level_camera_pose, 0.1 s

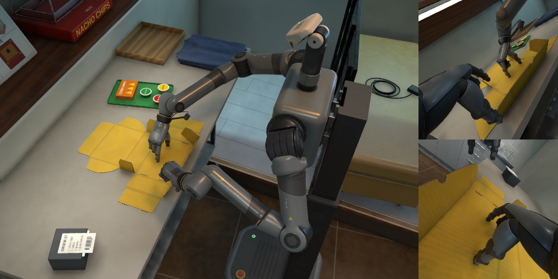R -176 1308 1252, -1 100 -1, -45 -2 -89, 59, tips 17 -6 123, 28 94 125, 6 44 75, -13 40 67. L -119 1221 1030, -29 90 31, 60 43 -68, 57, tips 17 3 124, 28 -96 125, 6 -44 75, -13 -41 66. Base. Camera 2205, 2 70 71, 100 -2 0
R456827563499600499455498411059t500500500i500500500m500500500r500500500 L470805507471590531560543432057t500500500i500500500m500500500r500500500 B500500500

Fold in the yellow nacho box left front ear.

R457832564499600499455499411056t499505501i500503500m500500499r500500499 L469806508471591531560542432057
